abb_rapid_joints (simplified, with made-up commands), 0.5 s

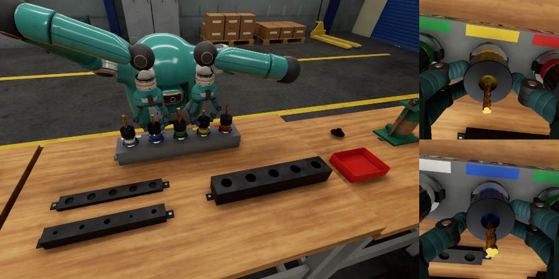R joints 149 61 -104 127 -60 69 166, 353 -82 126, 0 1 -100, -15 99 1, 37, tips 0 -27 145, 12 28 146, -12 26 146. L joints 108 58 -55 129 -73 101 -168, 352 100 125, 0 0 -100, -8 100 0, 37, tips 0 28 145, 12 -27 146, -12 -26 146. Torso joints 408. Base. Camera 969 -61 549, -74 22 -63, 26 96 3
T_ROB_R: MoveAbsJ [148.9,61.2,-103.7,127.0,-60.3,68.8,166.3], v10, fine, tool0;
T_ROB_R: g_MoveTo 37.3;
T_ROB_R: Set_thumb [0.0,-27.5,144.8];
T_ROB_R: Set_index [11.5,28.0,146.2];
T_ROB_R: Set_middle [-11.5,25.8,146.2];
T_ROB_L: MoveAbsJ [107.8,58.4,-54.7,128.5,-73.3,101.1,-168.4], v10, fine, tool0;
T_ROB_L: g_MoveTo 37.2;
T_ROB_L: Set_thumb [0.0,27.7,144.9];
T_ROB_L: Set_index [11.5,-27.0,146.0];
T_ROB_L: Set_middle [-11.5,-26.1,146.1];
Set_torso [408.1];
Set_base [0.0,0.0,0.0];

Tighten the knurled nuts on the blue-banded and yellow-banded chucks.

T_ROB_R: MoveAbsJ [147.8,61.3,-102.3,127.1,-61.0,69.8,159.5], v20, fine, tool0;
T_ROB_R: g_MoveTo 42.6;
T_ROB_R: Set_thumb [0.0,-30.7,145.0];
T_ROB_R: Set_index [11.5,31.1,146.5];
T_ROB_R: Set_middle [-11.5,29.0,146.5];
T_ROB_L: MoveAbsJ [108.4,58.5,-55.5,128.5,-73.3,100.8,-161.5], v10, fine, tool0;
T_ROB_L: g_MoveTo 42.8;
T_ROB_L: Set_thumb [0.0,31.1,145.0];
T_ROB_L: Set_index [11.5,-30.4,146.3];
T_ROB_L: Set_middle [-11.5,-29.5,146.4];
Set_base [-0.1,0.2,0.0];
